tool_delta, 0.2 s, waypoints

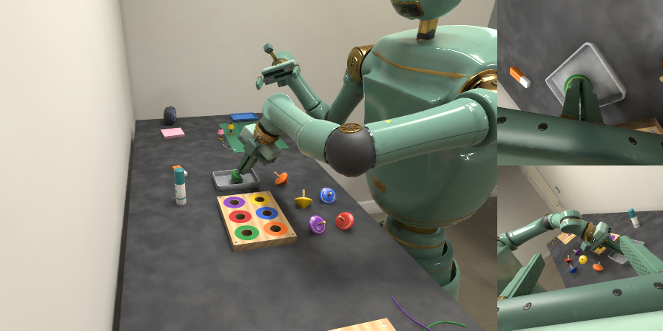R 93 246 1122, -18 7 -98, -92 35 19, 110. L -5 447 899, -43 88 21, 67 47 -58, 5. Camera 1290, 1 44 90, 100 -2 0

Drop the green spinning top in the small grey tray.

R500500500 L500500501500500500520
